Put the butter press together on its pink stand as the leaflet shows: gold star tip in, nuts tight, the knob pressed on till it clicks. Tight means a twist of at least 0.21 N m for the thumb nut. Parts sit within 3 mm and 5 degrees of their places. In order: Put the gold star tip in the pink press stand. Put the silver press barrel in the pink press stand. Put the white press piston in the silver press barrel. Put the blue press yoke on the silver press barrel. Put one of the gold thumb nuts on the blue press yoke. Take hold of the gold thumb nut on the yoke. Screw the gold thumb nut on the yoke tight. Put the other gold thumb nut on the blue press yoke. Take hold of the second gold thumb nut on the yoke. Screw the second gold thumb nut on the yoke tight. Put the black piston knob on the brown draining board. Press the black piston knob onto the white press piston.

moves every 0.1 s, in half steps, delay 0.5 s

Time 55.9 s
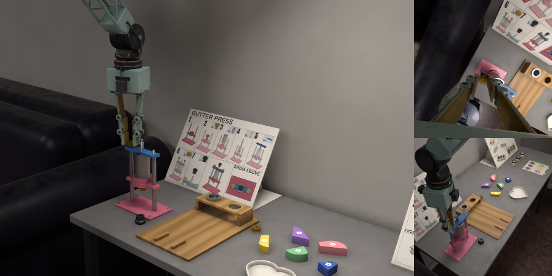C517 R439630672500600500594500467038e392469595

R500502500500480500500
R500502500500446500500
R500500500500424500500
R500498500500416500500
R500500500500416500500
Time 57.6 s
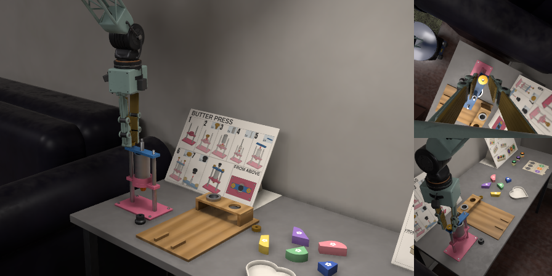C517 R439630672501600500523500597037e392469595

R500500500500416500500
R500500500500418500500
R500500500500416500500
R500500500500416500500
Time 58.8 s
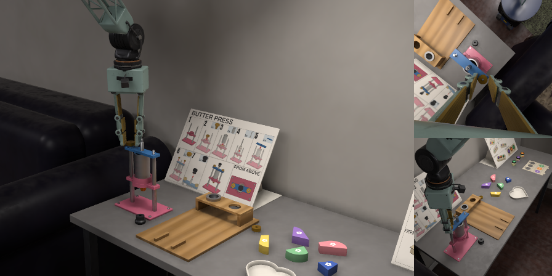C517 R439630672500600500400500507037e392469595

R500500500500416500500
R500498500500416500500
R500500500500416500500
R500500500500418500500
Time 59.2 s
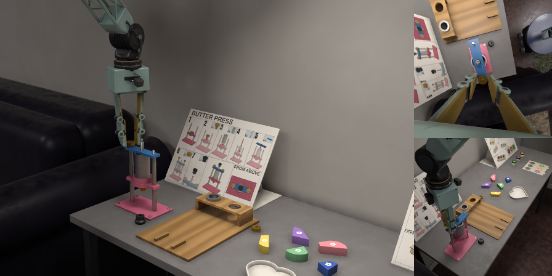C517 R439630672501600500414500448037e392469595

R500500500500418500500
R500500500500416500500
R500500500498416500500
R500500500500428500500
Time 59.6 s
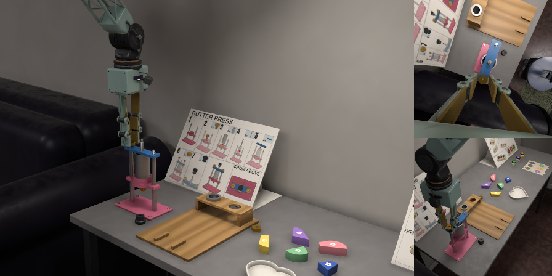C517 R439630672501600500459500409037e392469595

R500502502500458500500
hold
R500500500500498500500
hold
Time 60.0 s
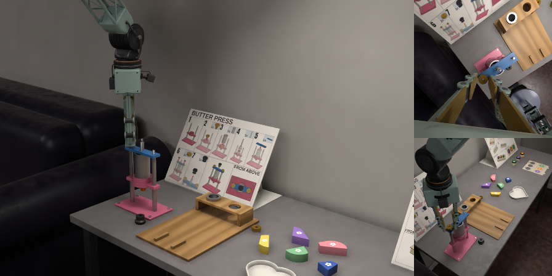C517 R439630672501600500518500402037e392469595

hold
R500500500500502500463
hold
hold
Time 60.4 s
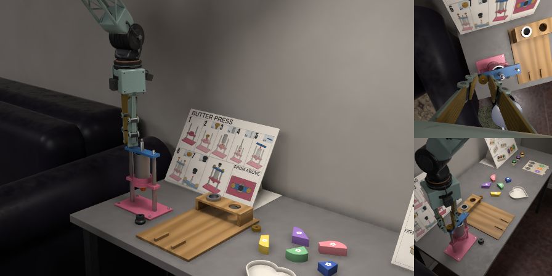C517 R439630672501600500543500410037e392469595

hold
R500500500500510500500
R500500500500540500500
R500500500500568500500
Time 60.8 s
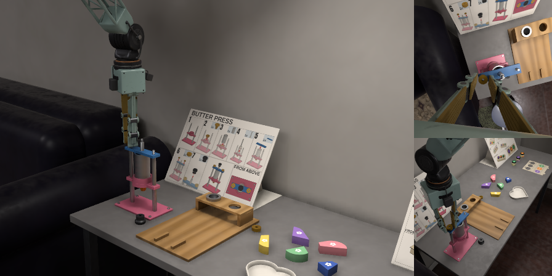C517 R439630672501600500543500410029e392469595

R500500500500582500500
R500500500500584500500
R500500500500584500500
R500498500500582500500
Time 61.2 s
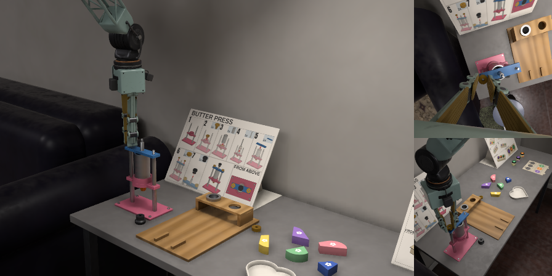C517 R439630672501600500532500405028e392469595

R500498500500582500500
R500498500500584500500
R500498500500584500500
R500498500500584500500
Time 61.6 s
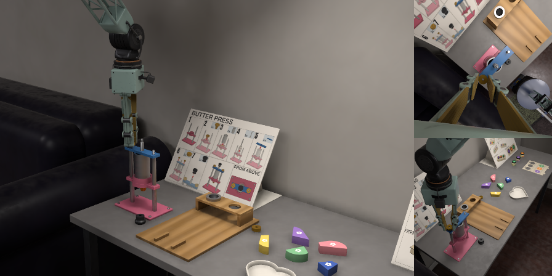C517 R439630672500600500473500404028e392469595

R500498500500584500500
R500498500500582500500
R500498498500582500500
R500498498500584498500
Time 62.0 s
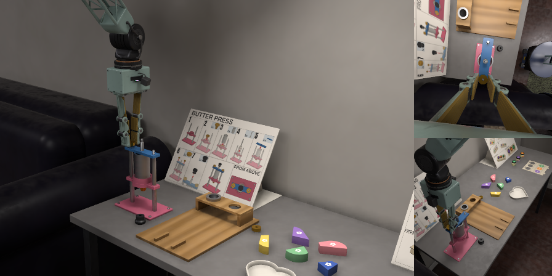C517 R439630672500600499428500430028e392469595

R500498498500584498500
R498498500500584500500
R500498500500584500500
R500498500500584500500
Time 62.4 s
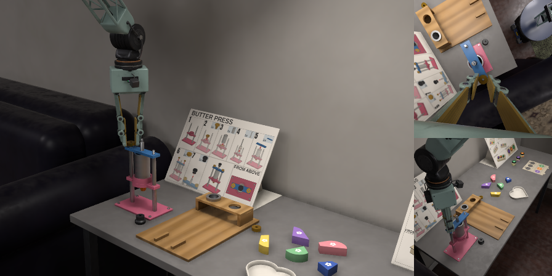C517 R439630672500600499402500483028e392469595

R500498500500582500500
R498498500500582500500
R498498500500584500500
R498498500500584500500
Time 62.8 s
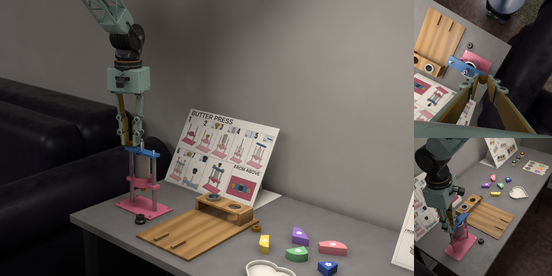C517 R439630672500600500413500549028e392469595

R498498500500584500500
R498498500500584500500
R498498500500584500500
R498498500500582500500
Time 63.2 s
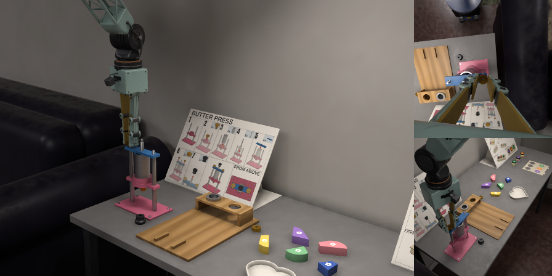C517 R439630672500600500449501586028e392469595

R498498500502582500500
R498498500502584500500
R498498500502584500500
R498498500500582502500
